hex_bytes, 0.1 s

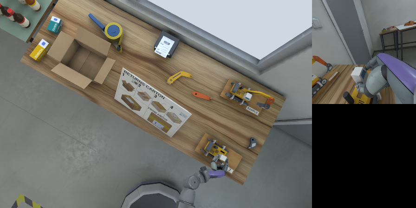R 363 1264 -164, 42 54 73, 88 -5 -47, 14, tips 15 23 122, 15 72 123, 7 32 69, -8 29 65, -17 31 57. Base. Camera 1416, 1 99 10, 100 -1 0

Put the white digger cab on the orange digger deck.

7D98008147D5809846FFA800800800800800800800800800800800800800800800800800800
